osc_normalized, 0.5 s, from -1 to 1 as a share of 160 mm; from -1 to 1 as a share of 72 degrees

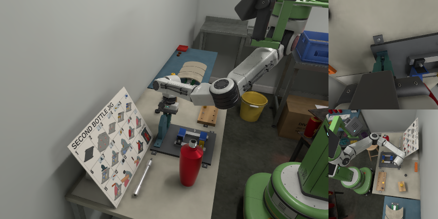R 771 149 35, 0 21 -98, -100 0 0, 10. Base. Camera 530 1092 797, 22 -79 -57, -96 -29 4

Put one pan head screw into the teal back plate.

[-0.004, -0.002, 0.000, 0.000, 0.000, 0.000, 0.51, 0.000, 0.000, 0.000]
